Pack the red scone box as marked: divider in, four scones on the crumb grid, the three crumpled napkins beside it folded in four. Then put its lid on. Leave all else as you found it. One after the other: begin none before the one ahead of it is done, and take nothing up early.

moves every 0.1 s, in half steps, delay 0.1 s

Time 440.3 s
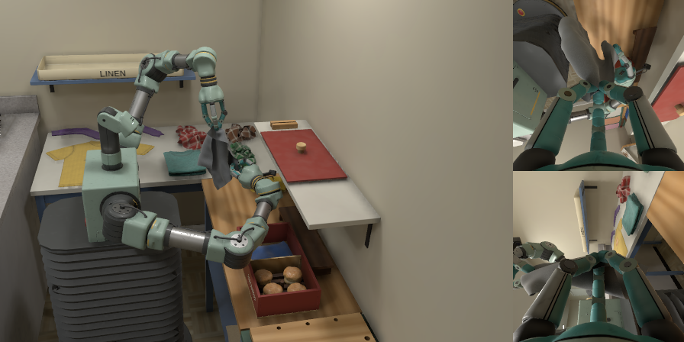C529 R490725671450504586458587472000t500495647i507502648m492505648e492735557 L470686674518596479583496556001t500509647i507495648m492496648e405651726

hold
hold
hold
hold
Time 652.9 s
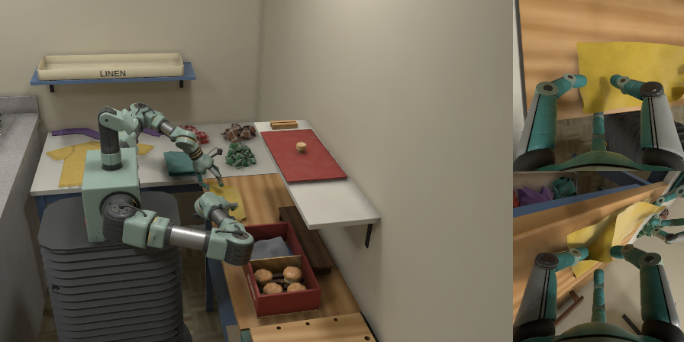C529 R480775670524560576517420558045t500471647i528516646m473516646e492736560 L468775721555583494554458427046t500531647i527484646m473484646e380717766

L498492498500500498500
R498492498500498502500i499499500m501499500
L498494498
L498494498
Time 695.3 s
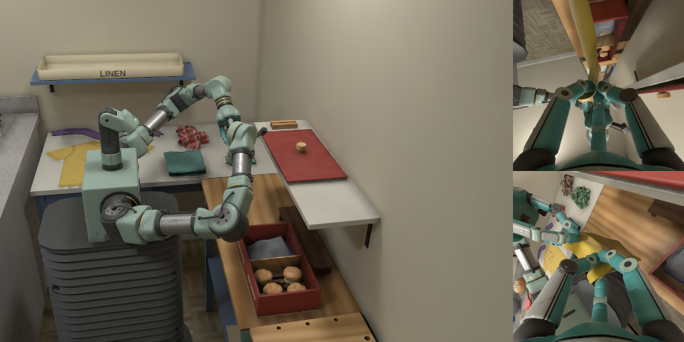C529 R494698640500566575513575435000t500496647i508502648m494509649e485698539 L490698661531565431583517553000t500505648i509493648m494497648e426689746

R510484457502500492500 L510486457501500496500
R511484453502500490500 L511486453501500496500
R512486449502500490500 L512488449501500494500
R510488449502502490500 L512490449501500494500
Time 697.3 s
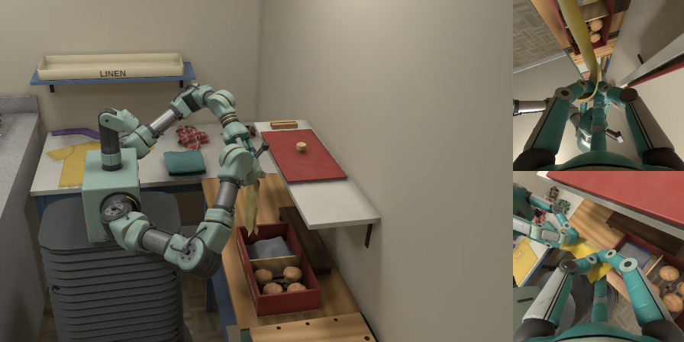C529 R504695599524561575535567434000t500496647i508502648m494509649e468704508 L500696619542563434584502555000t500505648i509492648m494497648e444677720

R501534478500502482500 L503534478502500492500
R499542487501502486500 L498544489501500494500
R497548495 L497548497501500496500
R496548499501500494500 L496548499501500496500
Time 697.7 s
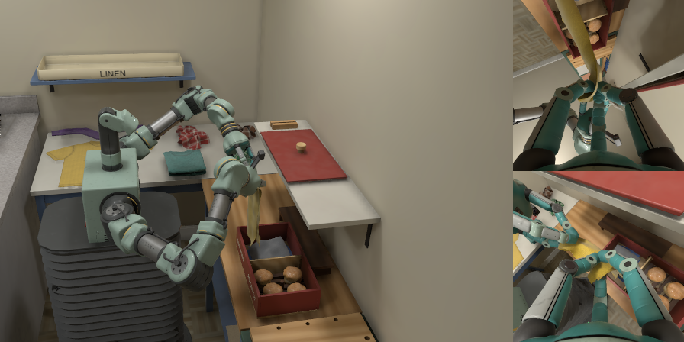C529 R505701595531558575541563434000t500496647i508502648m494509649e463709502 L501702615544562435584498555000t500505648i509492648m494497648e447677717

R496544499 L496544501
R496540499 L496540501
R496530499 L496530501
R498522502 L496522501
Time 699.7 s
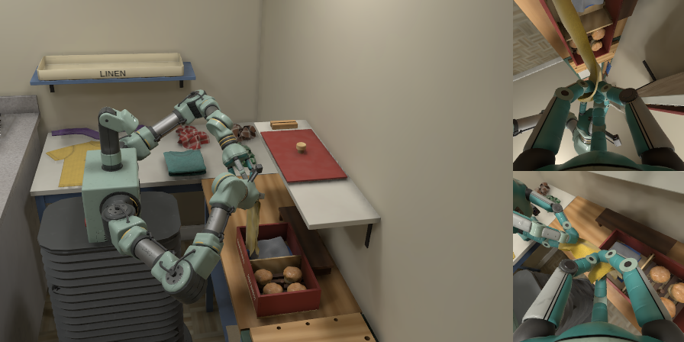C529 R505712595532557576542563435000t500496647i508502648m494509649e459716498 L501713615545562435584497555000t500505648i509492648m494497648e449683719

R493518503 L493518503
R495520503e493504494 L493520503
R497520503500502498500 L495520503
R497520503 L499522504
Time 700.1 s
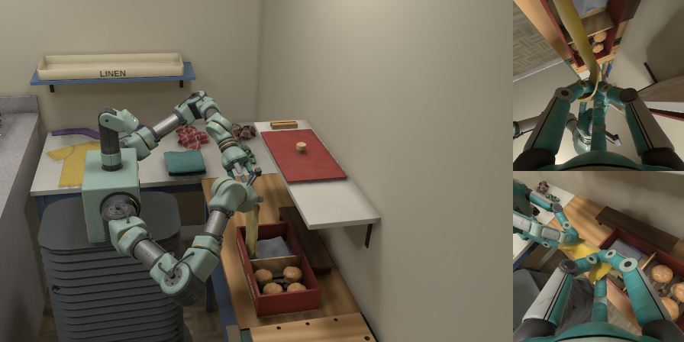C529 R504716595532557575542563435000t500496647i508502648m494509649e457717496 L500717615545562435584496555000t500505648i509492648m494497648e449685720

R499520504501502496500 L501522506500500498500
R501522504 L503522507e503510503
R507518506501502494500 L505518505501500496500
R511516507501502494500 L509516506501498496500
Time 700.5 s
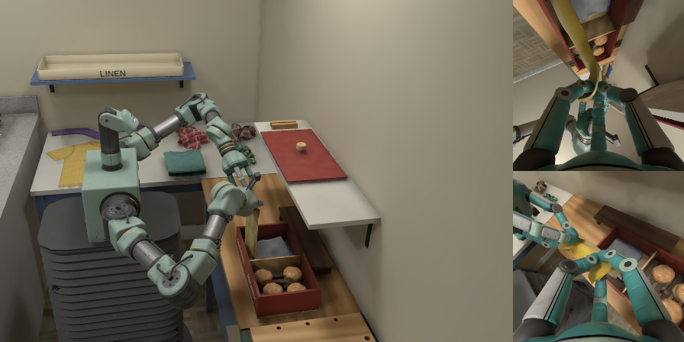C529 R505720596534556575543562434000t500496647i508502648m494509649e456718495 L501721616545561435584496555000t500505648i509492648m494497648e450686720

R513514507501502494500 L513514507501498496500
R513514505501502494500 L513514507501498496500
R513514505499502494500 L515514506501498496500
R515514506499500494500 L515514506501498496500
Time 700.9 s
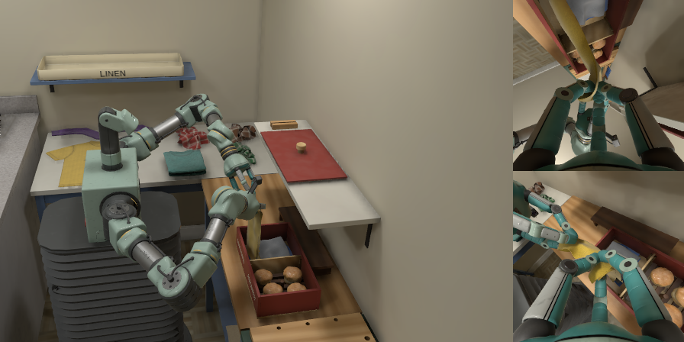C529 R507723597537554576544562435000t500496647i508502648m494509649e456720495 L503724617547561436583494555000t500505648i509492648m494497648e451688721

R515514506499500494500 L515514506501498496500
R515514506499500494500 L515514507
R515514506499500494500 L513514507501498496500
R515512506499500494500 L513514505
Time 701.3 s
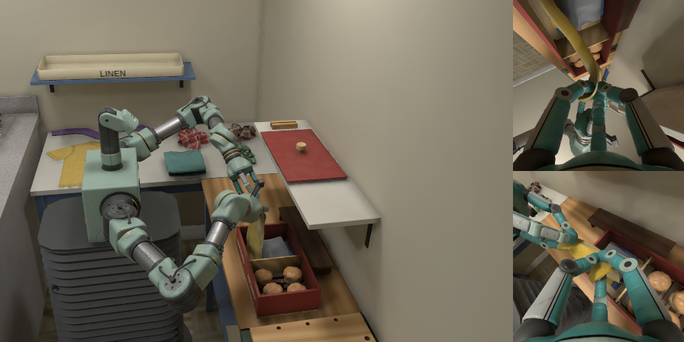C529 R510726597539553575546560434000t500496647i508502648m494509649e457721496 L507727618549560437582492556000t500505648i509492648m494497648e452690720

R515514506499498496500 L513514505
R513514505 L515514506500500498500
R513514505 L515514506501500496500
R513514505498500498500 L513514505
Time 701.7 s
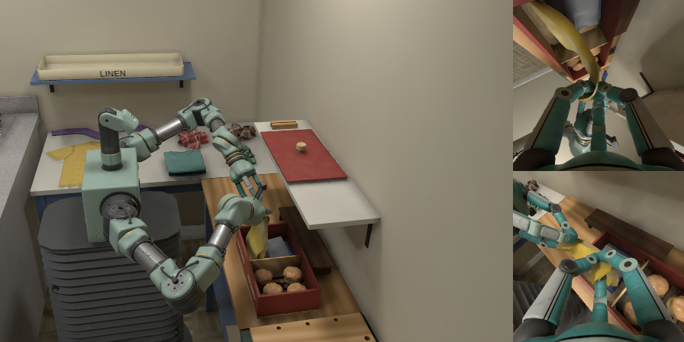C529 R513729598539553575548558434000t500496647i508502648m494509649e458723497 L510730618550560437582490557000t500505648i509492648m494497648e453692720

R513514505 L511514505503498497500
R513514505498500498500 L513514505503498497500
R515514506 L513514505505500497500
R515514506498500500500 L513516505505500497500
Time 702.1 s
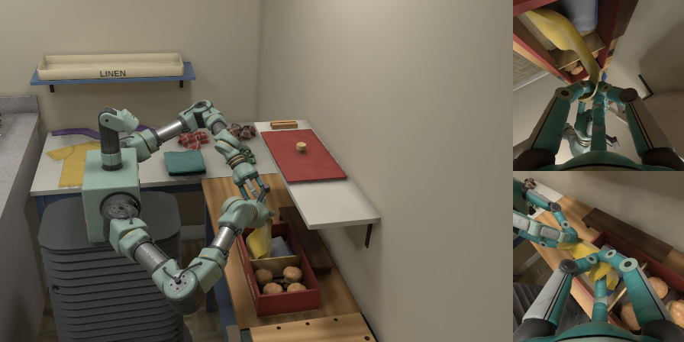C529 R516732599539553575549557434000t500496647i508502648m494509649e459724498 L512732619552559438581488557000t500505648i509492648m494497648e454694720

R513514505 L511514505505500497500
R509512504 L509512504505500497500
R507508504498500498500 L507508504
R503504503 L505504503
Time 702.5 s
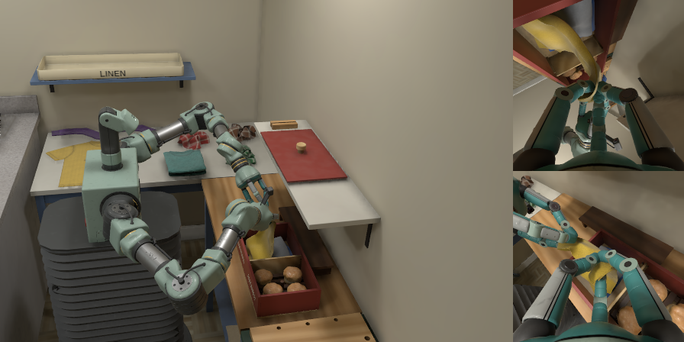C529 R519734599539554575549557434000t500496647i508502648m494509649e460725499 L515735619553560440581485556000t500505648i509492648m494497648e455695719

R502500502 L502502502500500498500
hold
hold
hold
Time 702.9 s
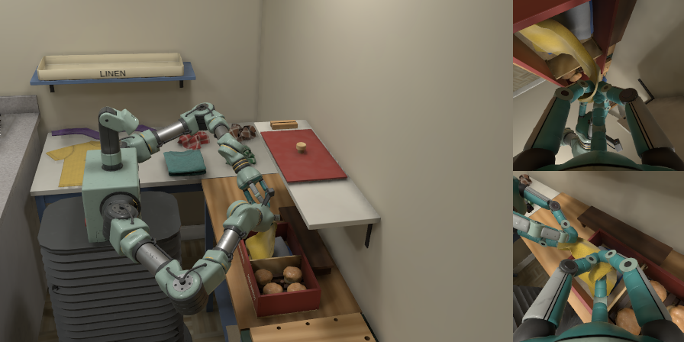C529 R520735599540554575549556434000t500496647i508502648m494509649e461725499 L516736619553560440581484556000t500505648i509492648m494497648e455696719

R500496502498502498500 L500496502
R502494502499504496500 L502496502502500498500e499490494
R505492503498504491500 L505494503503498497500e500488492
R507492504498506489500 L509492504e502492490
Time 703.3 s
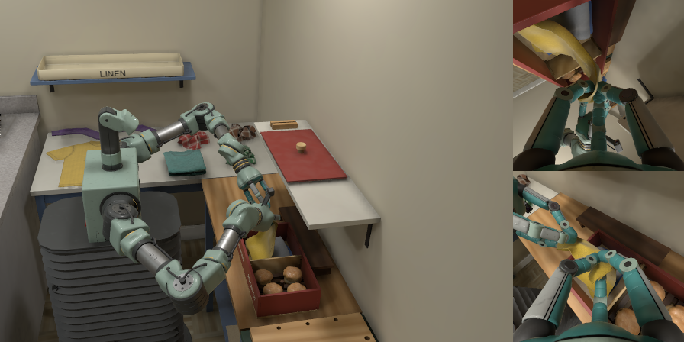C529 R520735600541553574549555433000t500496647i508502648m494509649e461725499 L516736620553560440581484556000t500505648i509492648m494497648e455695718

R512492503497508487500 L512490503503496495500
R513492505497508485500 L515490506503496495500
R515492506495508485500 L516490504506496493500
R515492506495508485500 L515492506505496495500
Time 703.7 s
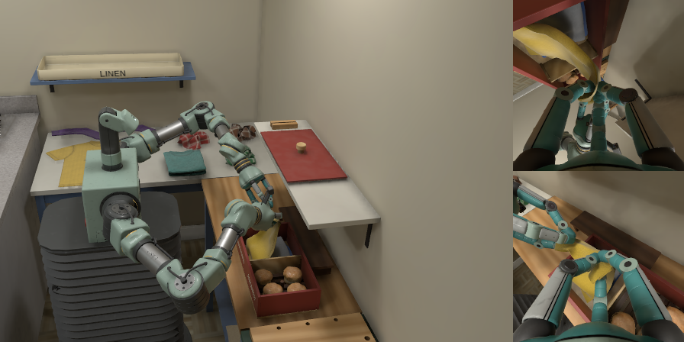C529 R523734600549551571551550429000t500496647i508502648m494509649e462725500 L519735620557560443579480557000t500505648i509492648m494497648e455693717

R516494504493510484500 L516492504506496493500
R516494504493510484500 L516494504506496493500
R515494506493510484500 L516494504506496493500
R515492506493510484500 L516494504506494493500
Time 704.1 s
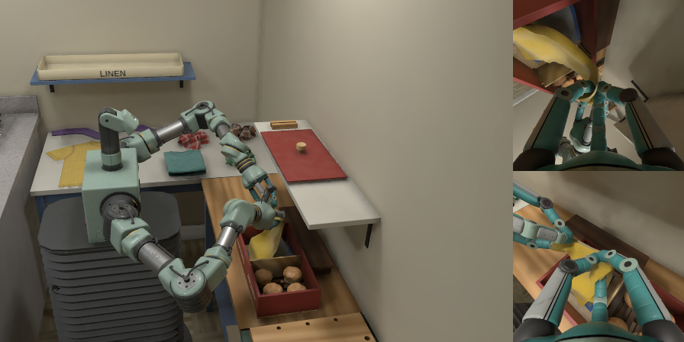C529 R526733600556549567551543425000t500496647i508502648m494509649e463725501 L522734620560559446578475558000t500505648i509492648m494497648e456692715

R513494505493510486500 L513496505506494493500
R512494503495508487500 L512496503506496493500
R508496502496506491500 L508496502
R506496501495504493500 L505496503503498497500
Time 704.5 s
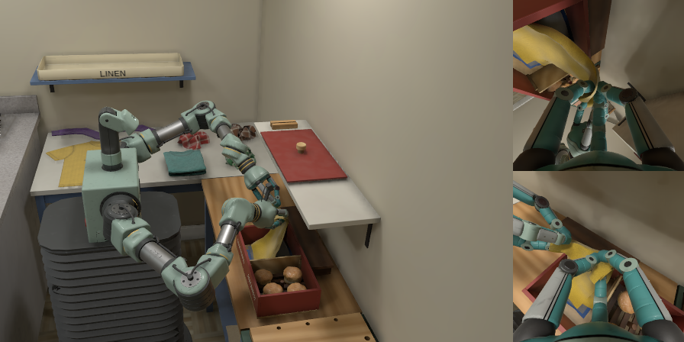C529 R529733601564546562550536421000t500496647i508502648m494509649e465725503 L525734621563559450575470559000t500505648i509492648m494497648e456692713

hold
hold
R498496502
hold
hold
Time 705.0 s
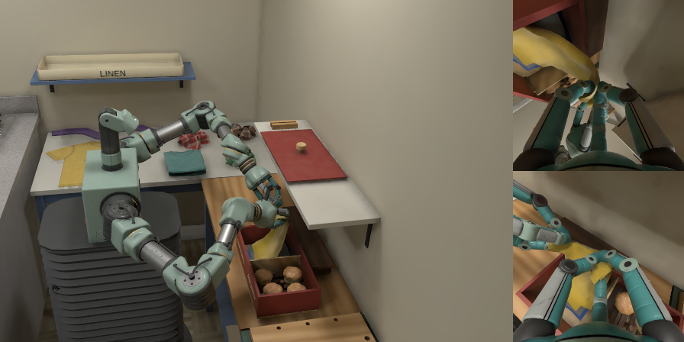C529 R530733601565546560550534420000t500496647i508502648m494509649e466725503 L526734621564559450574469560000t500505648i508492648m494497648e456691713

hold
hold
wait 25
R498502502502500502500 L498502502502500500500
R498506500501498504500 L498506502
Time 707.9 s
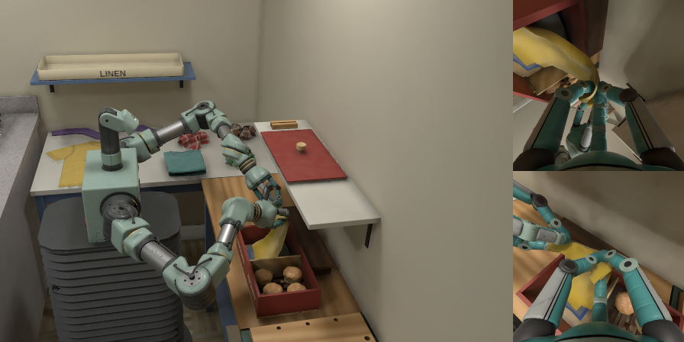C529 R530733601565546560550534420000t500496647i508502648m494509649e466725503 L526734621564559450574469560000t500505648i508492648m494497648e456691713

R498514500502496509500 L498514502503500503500
R498518500501494513500 L496518501503502503500
R498524500500494516500 L496524501507502504500
R500528500500494518500 L496526501510502502500
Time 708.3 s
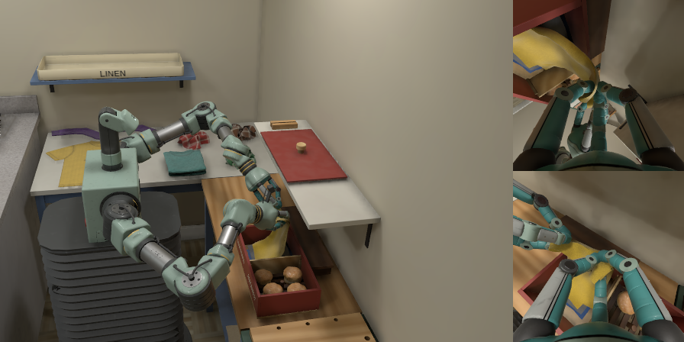C529 R530736601561549562550538422000t500496647i508502648m494509649e465726503 L526736621563560451575469559000t500505648i508492648m494497648e457692712

R500530500499494520500 L498530500510500502500e508498481
R500530500497496522500 L496530499509500504500e508498481
R498528500495496521500 L498528500511500505500
R498528502493496523500 L496528501514500503500
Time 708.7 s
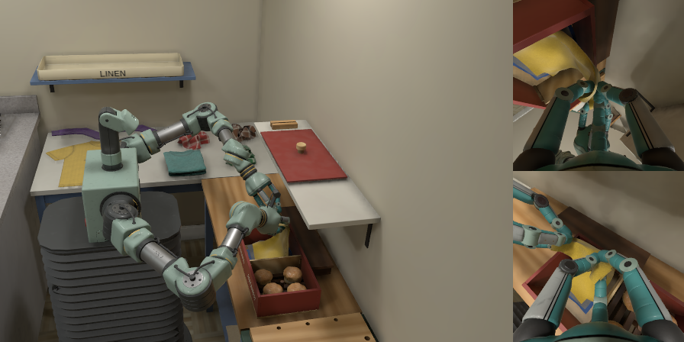C529 R530741601554555564548543423000t500496647i508502648m494509649e466727504 L526741621562564454576467557000t500505648i508492648m494497648e458692710

R500528502493496523500 L496528501516500504500
R500528502493498523500 L496528501518500504500
R500528502491500521500 L498526500519498506500
R500526502490502518500 L498526500521498507500
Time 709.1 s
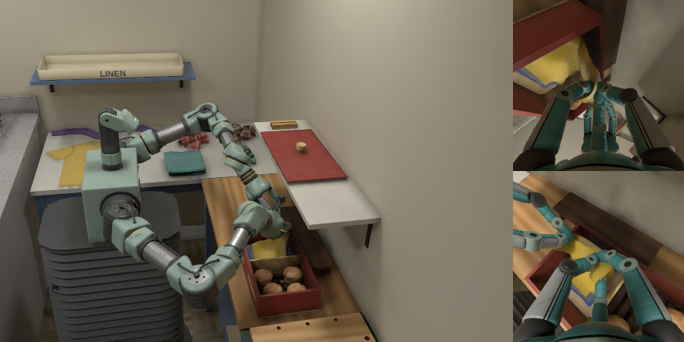C529 R530747601543565563542547422000t500496647i508502648m494509649e469726507 L526748621560570461577464553000t500505648i508492648m494497648e460690704

R498524502486502515500 L496522499523498507500
R495518503487502513500 L494518499525498508500
R494516501485504511500 L494514499524498510500
R494514501486504509500 L492514498524498512500
